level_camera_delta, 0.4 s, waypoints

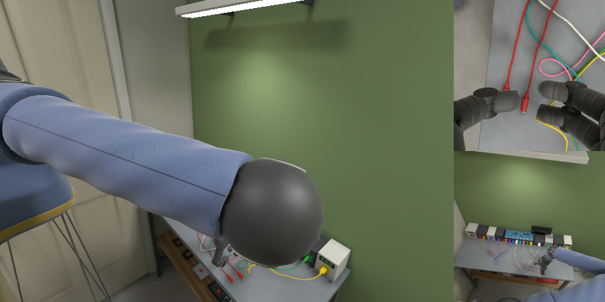R 21 735 631, 11 98 14, 66 -18 73, 19, tips 0 -21 159, 15 20 160, -15 20 160. Base. Camera 814, 1 41 91, 100 -1 0

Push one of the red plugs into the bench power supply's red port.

R511501449502521497499t500500500i500500500m500500500 B500500500
